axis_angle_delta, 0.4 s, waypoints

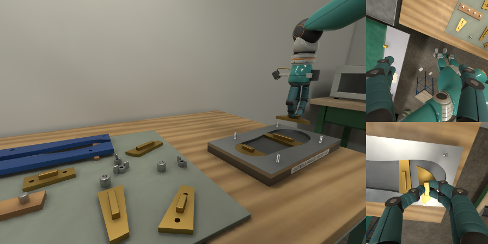R 302 -710 942, 0 -1 -100, -9 -100 1, 6, tips 0 -12 145, 12 11 146, -12 11 146. L 327 330 1317, 0 0 -100, 0 -100 0, 126, tips 0 75 145, 12 -74 147, -12 -74 147. Base. Head -46 16. Camera 173 -67 1070, 67 -69 -28, -72 -70 0

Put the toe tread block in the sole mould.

right position: -0.9 -3.6 -2.2; rotation: -0.02 0.02 -1.00 8.4; gripper: 0.0; thumb: 0.0 2.3 -1.2; index: 0.0 -1.9 -0.9; middle: 0.0 -2.0 -1.0
left position: 0.0 0.0 0.0
base: 0.0 0.0 0.0
